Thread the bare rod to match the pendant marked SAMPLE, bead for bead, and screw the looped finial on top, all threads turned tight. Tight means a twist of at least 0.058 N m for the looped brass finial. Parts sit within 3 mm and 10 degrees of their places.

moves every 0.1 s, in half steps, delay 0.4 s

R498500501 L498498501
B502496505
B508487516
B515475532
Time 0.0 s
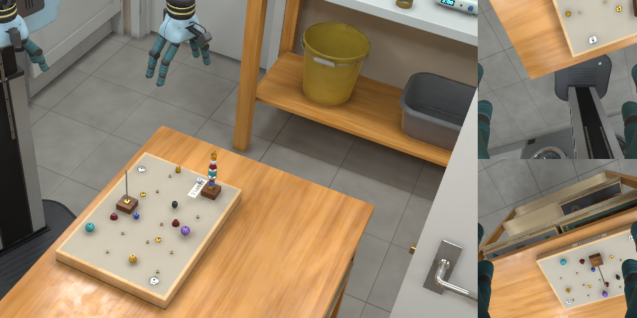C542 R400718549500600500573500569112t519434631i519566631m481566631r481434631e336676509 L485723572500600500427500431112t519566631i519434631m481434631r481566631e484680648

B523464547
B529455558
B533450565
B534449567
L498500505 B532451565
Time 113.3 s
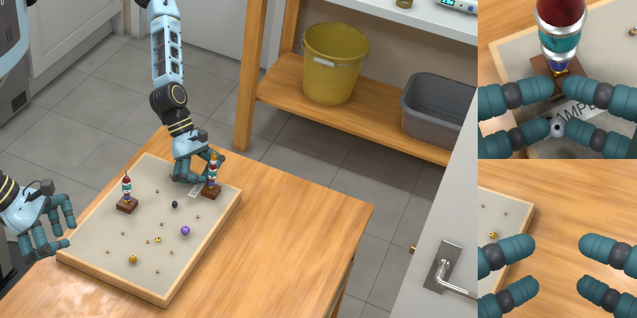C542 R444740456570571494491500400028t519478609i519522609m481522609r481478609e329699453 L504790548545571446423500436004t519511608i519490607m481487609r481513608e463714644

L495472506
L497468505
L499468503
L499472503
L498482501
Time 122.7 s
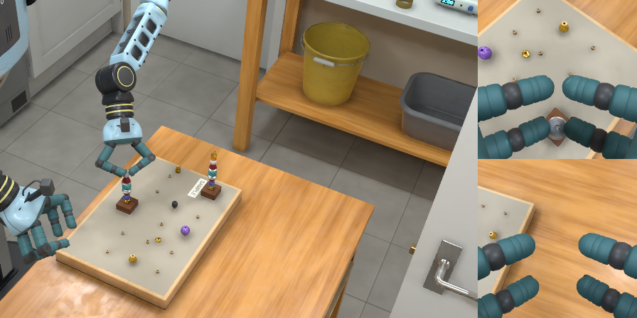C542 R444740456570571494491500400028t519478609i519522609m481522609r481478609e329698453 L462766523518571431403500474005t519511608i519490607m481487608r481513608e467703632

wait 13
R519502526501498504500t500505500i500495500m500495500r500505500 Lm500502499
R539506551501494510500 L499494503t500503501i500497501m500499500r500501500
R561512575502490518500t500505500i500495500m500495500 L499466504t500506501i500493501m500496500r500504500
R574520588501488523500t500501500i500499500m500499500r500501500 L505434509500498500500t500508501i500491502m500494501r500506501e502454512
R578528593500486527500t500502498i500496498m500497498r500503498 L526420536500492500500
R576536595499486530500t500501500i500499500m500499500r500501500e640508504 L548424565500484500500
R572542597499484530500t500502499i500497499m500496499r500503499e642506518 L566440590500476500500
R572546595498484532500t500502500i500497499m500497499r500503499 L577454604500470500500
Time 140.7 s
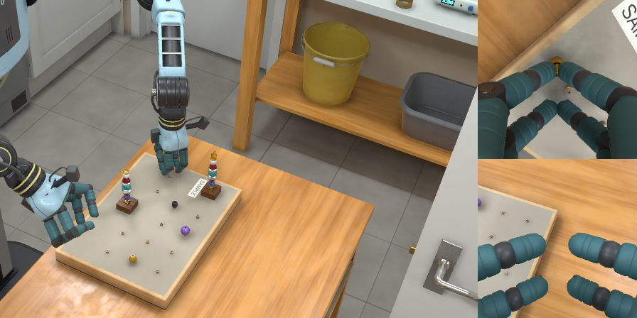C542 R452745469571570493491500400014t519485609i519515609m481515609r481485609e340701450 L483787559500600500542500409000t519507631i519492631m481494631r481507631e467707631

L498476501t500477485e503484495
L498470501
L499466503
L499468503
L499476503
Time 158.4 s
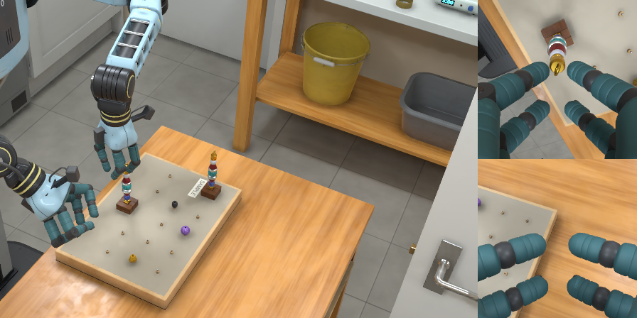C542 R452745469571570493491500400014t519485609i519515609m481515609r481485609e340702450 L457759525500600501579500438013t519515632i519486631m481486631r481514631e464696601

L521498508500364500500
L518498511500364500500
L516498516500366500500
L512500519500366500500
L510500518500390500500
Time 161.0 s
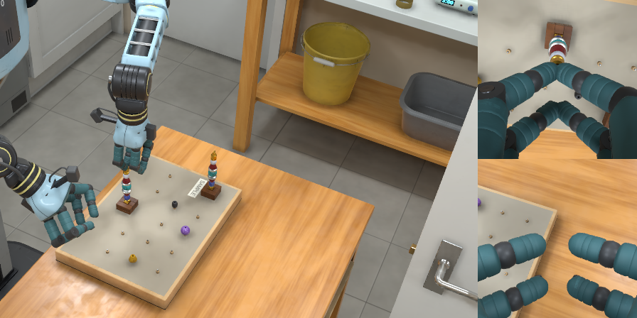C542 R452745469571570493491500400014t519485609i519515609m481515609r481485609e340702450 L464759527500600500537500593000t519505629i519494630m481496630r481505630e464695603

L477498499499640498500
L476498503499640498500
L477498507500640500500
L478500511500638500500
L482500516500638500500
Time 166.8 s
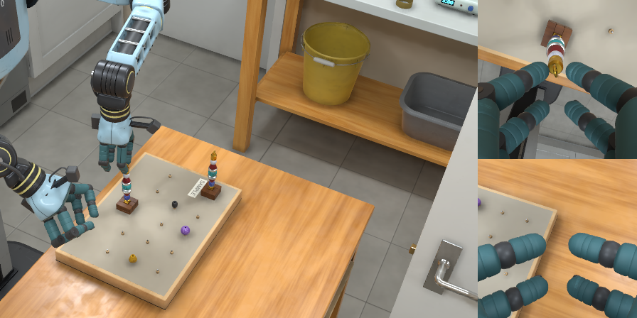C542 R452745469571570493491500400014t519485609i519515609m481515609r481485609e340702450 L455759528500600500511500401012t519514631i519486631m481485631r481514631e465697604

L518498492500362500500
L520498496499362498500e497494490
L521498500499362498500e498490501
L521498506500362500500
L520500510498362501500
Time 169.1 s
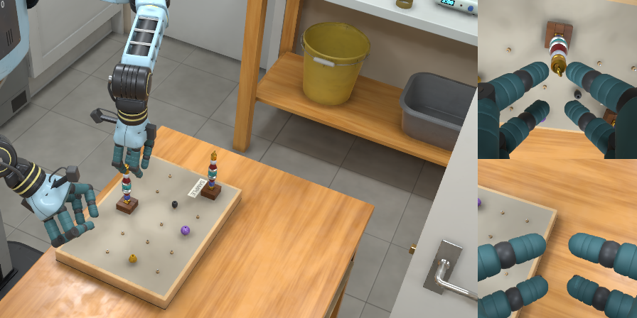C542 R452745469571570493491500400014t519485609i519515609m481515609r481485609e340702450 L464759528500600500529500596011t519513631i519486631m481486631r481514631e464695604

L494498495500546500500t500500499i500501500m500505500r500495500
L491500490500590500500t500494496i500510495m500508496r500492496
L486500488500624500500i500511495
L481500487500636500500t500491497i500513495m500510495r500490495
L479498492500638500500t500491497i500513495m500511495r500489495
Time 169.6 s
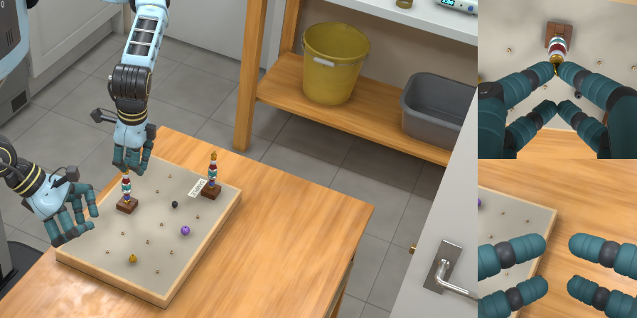C542 R452745469571570493491500400014t519485609i519515609m481515609r481485609e340702450 L464758527500600500536500593002t519508632i519490632m481493632r481507632e464695604

L478498496500638500500t500490497i500514494m500512494r500488494
L477500501500638500500t500490496i500515493m500513494r500487494
L477500505498640501500i500517492m500514493r500486493
L478500509498640501500t500489495i500518491m500515492r500484492
L480500515498638501500t500488494i500519490m500517491r500483491
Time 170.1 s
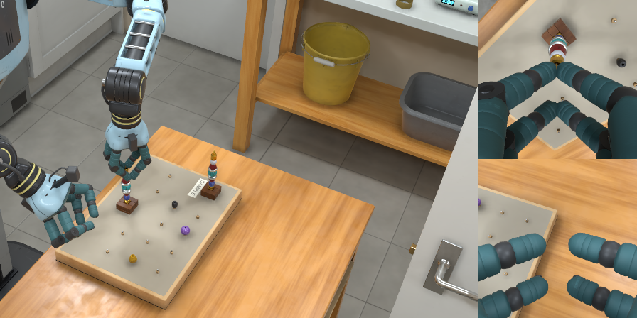C542 R452745469571570493491500400014t519485609i519515609m481515609r481485609e340702450 L461759525500600500595500531000t519506631i519492631m481494630r481506631e463696601

L483500518499638498500t500487494i500520489m500518491
L486500521499638498500t500487493i500521488m500519489r500481489
L490500522500638500500t500486493i500522487m500520489r500480489e505496517
L495500525500638500500t500485492i500523486m500521488r500479488
L500498525500640500500i500524486m500522487r500478487
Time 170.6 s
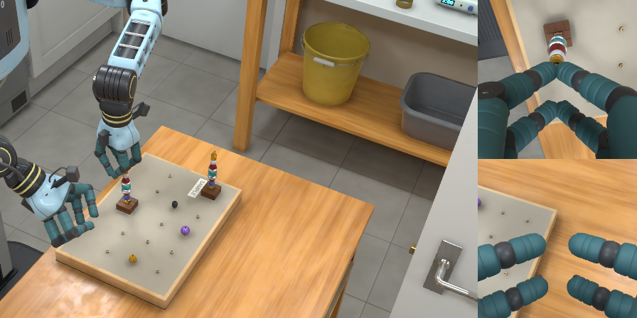C542 R452745469571570493491500400014t519485609i519515609m481515609r481485609e340702450 L456759526500600500567500425000t519506631i519493631m481494630r481505630e464697602

L504500526500640500500t500484491i500525485m500523486r500477486
L507498523500638500500t500483491i500526484m500524485r500476485
L510498520500638500500t499482490i500527483m500525484r500475484
L516498516500638500500i500529482m500526483r500474483
L519500513500640500500t499481489i500530480m500527482r500473482
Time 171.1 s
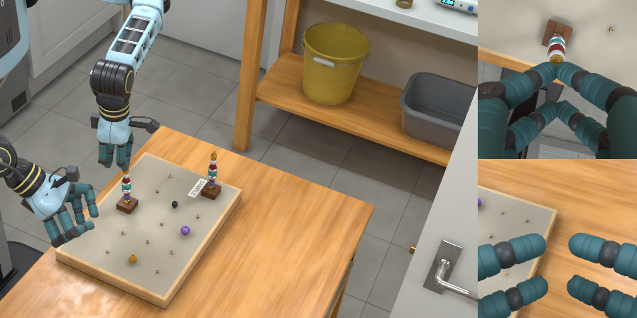C542 R452745469571570494491500400014t519485609i519515609m481515609r481485609e340702450 L455759530500600500478500402000t519505631i519493631m481495630r481505630e465696606

L522500510500638500500
L521498506500638500500t500480488i500531478m500529480r500471480
L521498500500638500500t501479487i500532477m500530479r500470479
L520498496500640500500i500533476m500531478r500469478
L518498490498640501500t500478487i500534475m500531477r500469477
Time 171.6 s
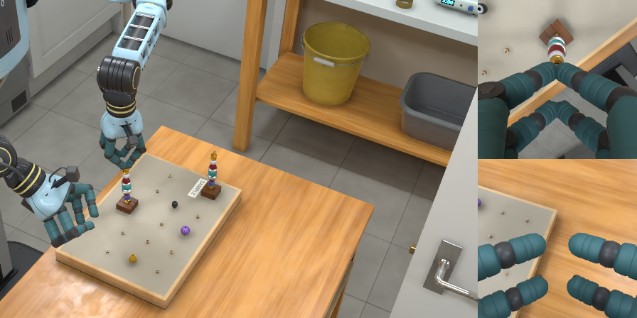C542 R452745469571570493491500400014t519485609i519515609m481515609r481485609e340702450 L459759534500600500402500481000t518505631i519493631m481495630r481505630e466697610

L513498488498640501500t500478486i500535474m500532476r500468476
L510498484498638501500t499477486i500536473m500533475r500467475
L508498485499630498500t500476485i500537472m500534474r500466474
L503498491499592498500i500537471m500535473r500465473
L501498496499548498500t500475484i500538469m500535472r500465471
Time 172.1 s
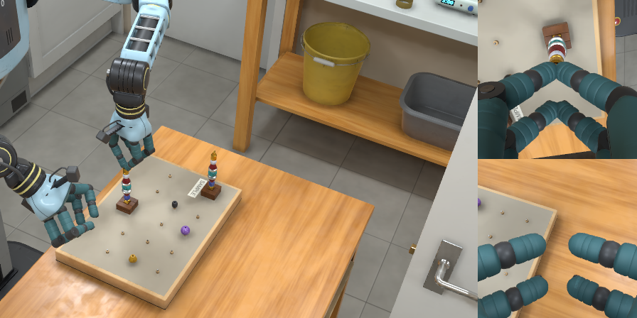C542 R452745469571570493491500400014t519485609i519515609m481515609r481485609e340702450 L463759532499600500435500576000t519505630i519493631m481495630r481505630e466698609

Lt500475483i500539468m500536470r500464470
hold
hold
Lt500480488i500532478m500529479r500471479
Lt500493497i500512495m500511495r500489495
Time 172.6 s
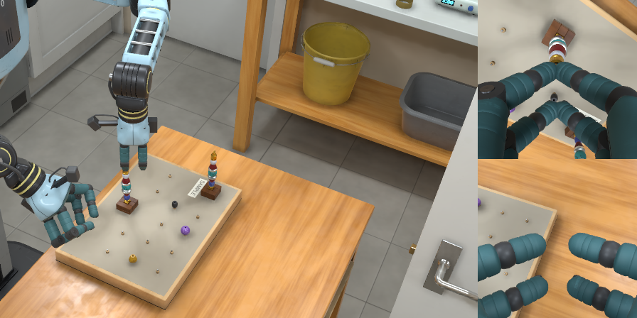C542 R452745469571570493491500400014t519485609i519515609m481515609r481485609e340702450 L464759529500600500491500600000t519505630i519493631m481495630r481504630e465699606

Lt500501500i500499500m500499500r500501500
Lt500503500i500497500m500497500r500503500
Lt500505500i500495500m500495500r500505500
L499500504t500508500i500493499m500494500r500507500
Li500495499m500494500
hold
L499500504500492500500i500499500
L497500511501454502500r500501500e503496503
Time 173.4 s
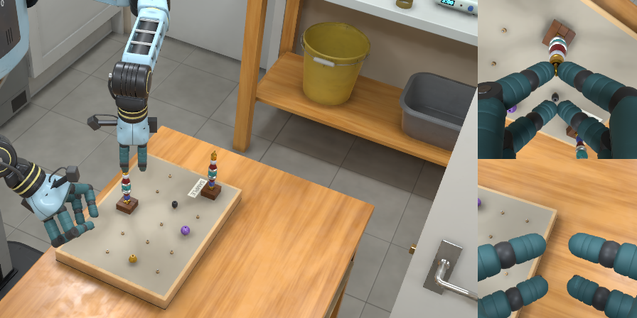C542 R452745469571570493491500400014t519485609i519515609m481515609r481485609e340702450 L464759529500600500491500600004t519509631i519489632m481491631r481509631e465698606

L493500519501408502500i500501500r500501500e502492514
L490498522500376500500i500501500
L488498521500364500500
L483498518500362500500
L480498515500362500500
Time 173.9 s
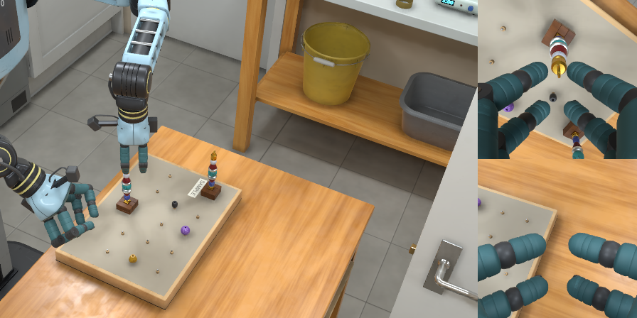C542 R452745469571570493491500400014t519485609i519515609m481515609r481485609e340701450 L464759530500600500476500597014t519515631i519485631m481486631r481514631e465698607

L478498509500362500500
L477498505500362500500
L477500501500360500500
L478500496500360500500
L481500491500362500500
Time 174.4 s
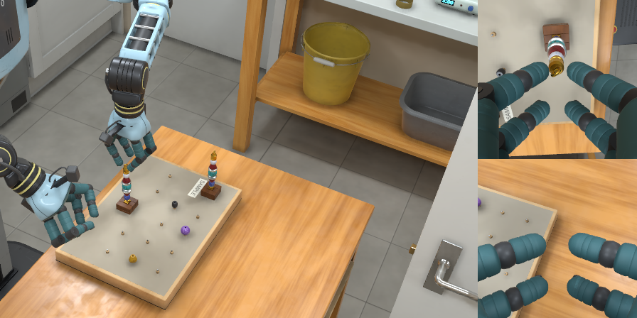C542 R452745469571570493491500400014t519485609i519515609m481515609r481485609e340702450 L461759534500600500405500531013t519515631i519486631m481486631r481514631e466697610

L482498489500362500500
L485498486500362500500
L488498483500360500500e493494479
L494500481500360500500e493494477
L500500481500362500500
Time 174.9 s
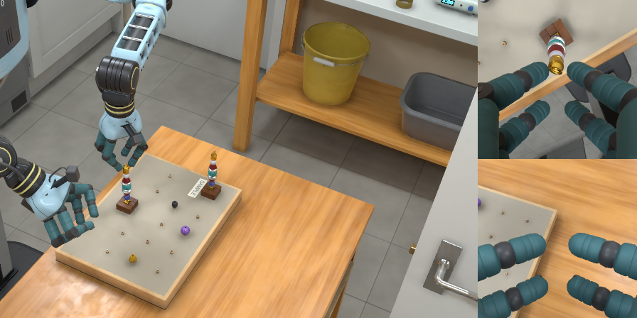C542 R452745469571570493491500400014t519485609i519515609m481515609r481485609e340702450 L457759533500600500420500440013t519515631i519486631m481486631r481514631e466697609

L503500482500362500500
L507498483500362500500
L510498486500362500500
L515498489500362500500
L518500492500360500500
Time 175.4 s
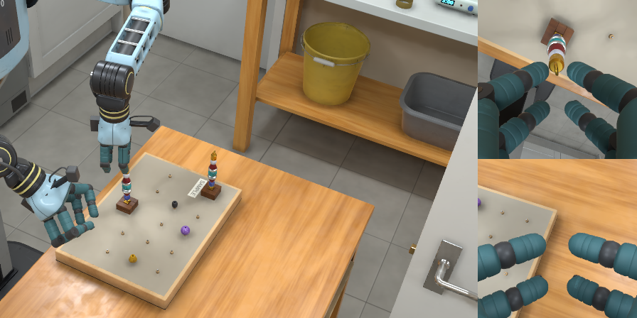C542 R452745469571570493491500400014t519485609i519515609m481515609r481485609e340702450 L455759528500600500523500403013t519515631i519486631m481486631r481514631e464696604

L520500496500360500500
L521500500499362498500
L521498506499362498500
L520498510500362500500
L517498515500362500500
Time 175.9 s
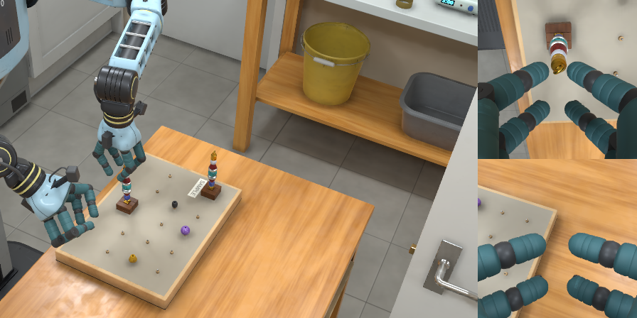C542 R452745469571570493491500400014t519485609i519515609m481515609r481485609e340702450 L458759525499600500596501472013t519515631i519486631m481486631r481514631e463697601

L514498519500362500500e504490511
L512498519500368500500
L507498515500408500500
L503498510500452500500
hold
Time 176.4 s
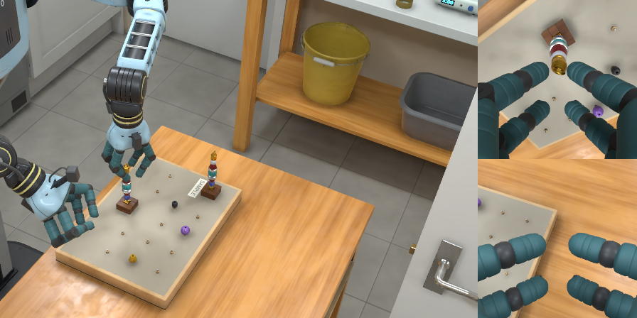C542 R452745469571570493491500400014t519485609i519515609m481515609r481485609e340702450 L463759526500600500572500569013t519515631i519486631m481486631r481514631e464696603

hold
L499500503
Lt500496500i500504500m500504500r500495500
hold
Lt500496500i500504500
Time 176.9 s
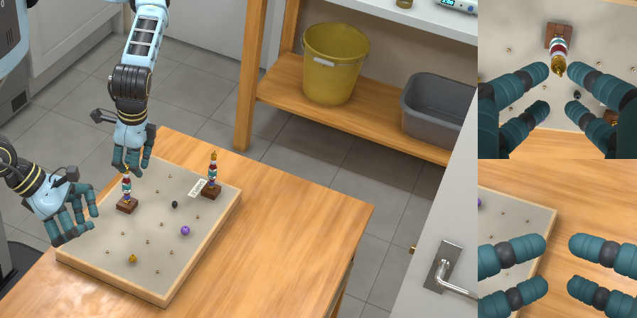C542 R452745469571570493491500400014t519485609i519515609m481515609r481485609e340702450 L464759528500600500528500596013t519515631i519486631m481486631r481514631e464695604

Lt500496500i500504500m500504500r500495500
Lt500496500i500504500m500504500r500495500
Lt500496500i500504500m500504500r500495500
Lt499501500i500499500m500504500
Lt499496498i500507497m500506498r500493497
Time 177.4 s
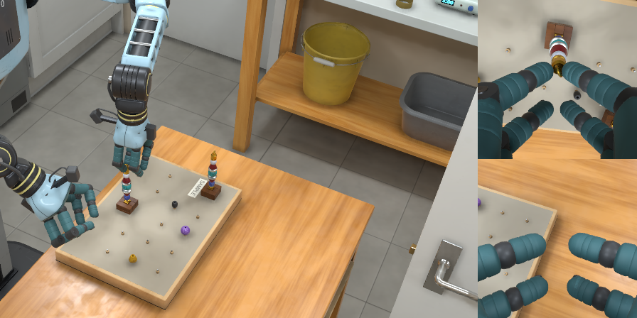C542 R452745469571570493491500400014t519485609i519515609m481515609r481485609e340702450 L464759528500600500529500596005t519511631i519489631m481489631r481510631e464695604

Lt500485492i500523487m500521488r500478487
Lt500475485i500535475m500533475r500466474
L499498503500508500500t500474483i500537471m500536470r500463469
L495498497500546500500t500476484r500464470
L493500490500592500500m500535472
L488500487500622500500t500477485
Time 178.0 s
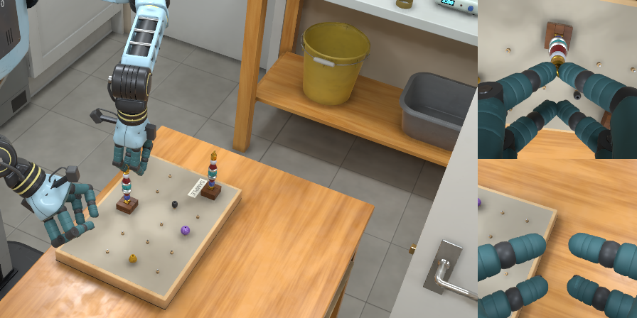C542 R452745469571570493491500400014t519485609i519515609m481515609r481485609e340702450 L464759528500600500529500596000t519507630i519494630m481494630r481504630e464695604

L484500488500634500500
L481498491498636501500
L478498496498636501500
L477498501498636501500
L477500505499634498500
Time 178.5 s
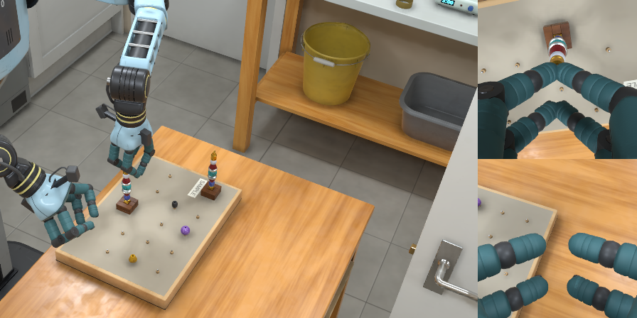C542 R452745469571570493491500400014t519485609i519515609m481515609r481485609e340702450 L463759526500600500574500568000t519505629i519494630m481495630r481504630e464696602

L478500509499634498500
L479498513500634500500
L482498516500636500500
L487498519500636500500
L490500522500636500500
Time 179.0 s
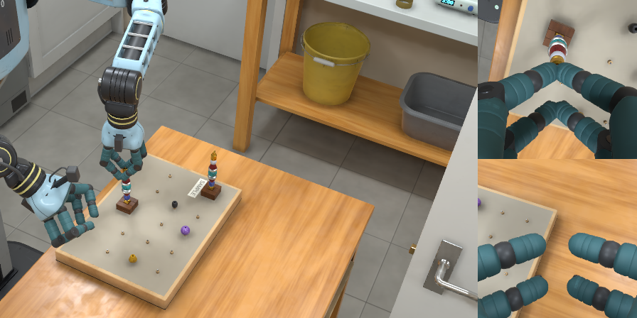C542 R452745469571570493491500400014t519485609i519515609m481515609r481485609e340702450 L459759525500600500596500472000t519505629i519494630m481495630r481504630e464697601

L493500525500636500500
L497498524498636501500
L502498525498636501500
L507498523498634501500e505498517
L510500520500634500500e504498513
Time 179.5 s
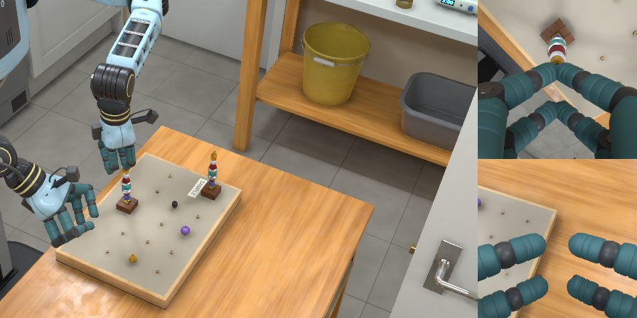C542 R452745469571570494491500400014t519485609i519515609m481515609r481485609e340702450 L455759528500600500525500403000t519505629i519494630m481495630r481504630e465697604

L514500517500634500500e504498511
L516500516500636500500
L518498511498636501500
L519498509498636501500
L520498502498636501500
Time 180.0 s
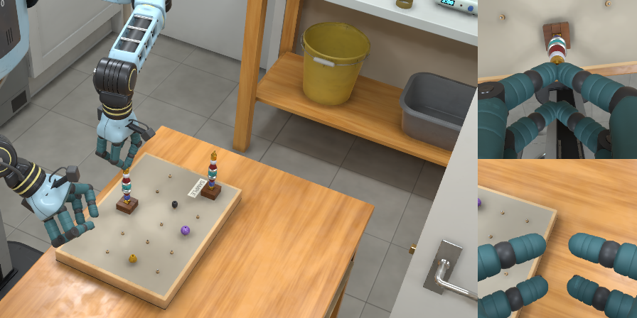C542 R452745469571570493491500400014t519485609i519515609m481515609r481485609e340701450 L457759532500600500430500428000t519505629i519494630m481495630r481504630e466697609

L518498498500632500500
L516498497500612500500
L511498496500588500500
L509498495498572501500
L507498496497566499500
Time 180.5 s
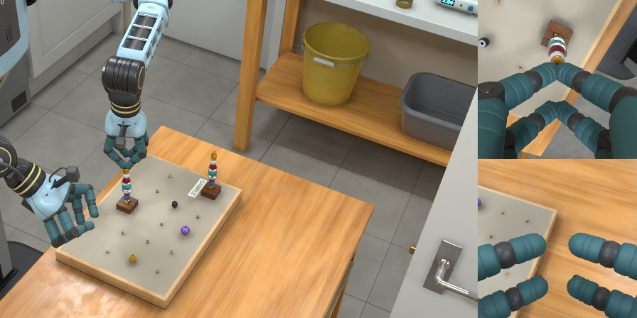C542 R452745469571570493491500400014t519485609i519515609m481515609r481485609e340701450 L461759534499600500403499523000t519505629i519494630m481495630r481504630e466697610

L505498494497564499500t500477486i499537470
L505498494500564500500
L503498495500564500500
L502498493500564500500
L502498493500564500500
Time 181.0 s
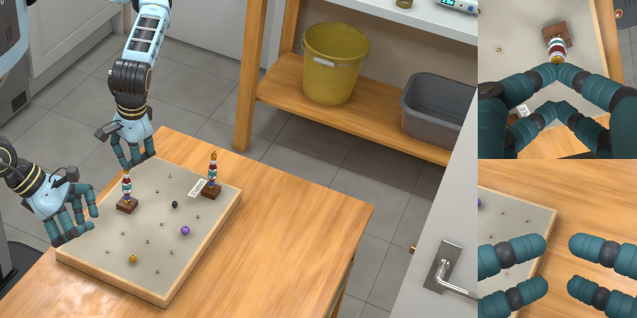C542 R452745469571570493491500400014t519485609i519515609m481515609r481485609e340701450 L463759532499600500433500574000t519505629i519494630m481495630r481504630e466698609

L500498494500560500500
L499498496500542500500
hold
hold
hold
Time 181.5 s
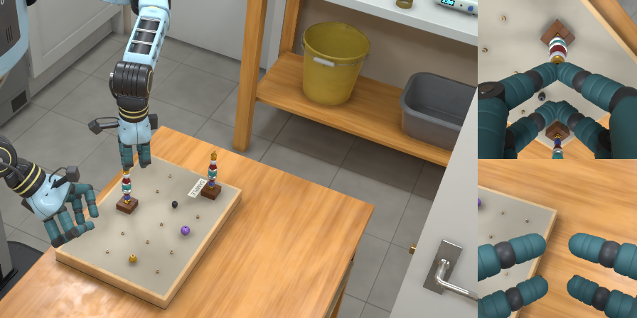C542 R452745469571570493491500400014t519485609i519515609m481515609r481485609e340701450 L465759530499600500480500598000t519506629i519494630m481495630r481504630e465698606

hold
Lt500488494i499521488m500520489r500480488
Lt501500500i500500499m500499500r500499500
Lt500502500i500498500m500498500r500502500
Lt500504500i500496500m500496500r500504500
Lt499504500i500496500m500497500r500504500
Lm500497500
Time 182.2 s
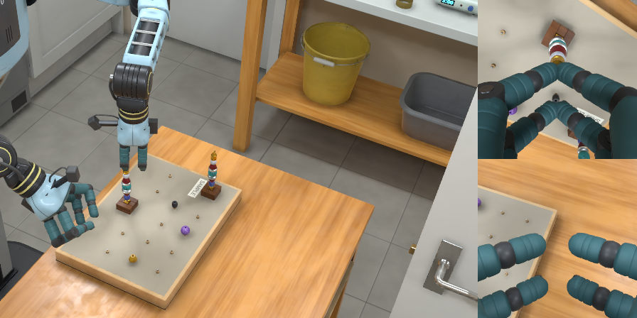C542 R452745469571570493491500400014t519485609i519515609m481515609r481485609e340701450 L464759529500600500493500600000t519506630i519494630m481494630r481504630e465698606

Li500497500m500497500r500505500
Lt500502500i500498500m500497500r500505500
L499500509500476500500t500502501i500498501m500497500
L497500516497430499500t500502501i500498501
L494500521497390499500t500502501
